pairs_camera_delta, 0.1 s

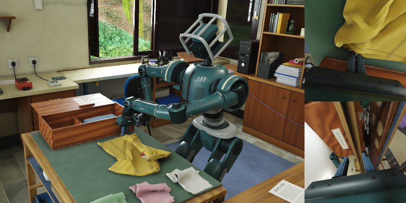R -95 132 1979, -42 26 -87, -5 95 31, 40. L -161 184 1724, -21 84 50, -80 14 -58, 4. Base. Camera 764, 3 -95 -32

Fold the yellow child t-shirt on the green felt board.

R: position x=+0 y=+0 z=+0 rotation rx=-0.1 ry=+0.0 rz=+0.0 | L: position x=+10 y=-3 z=+11 rotation rx=+1.1 ry=+1.3 rz=-0.8 grip=-3 | base forward=+0 left=+0 turn_left=+0.0
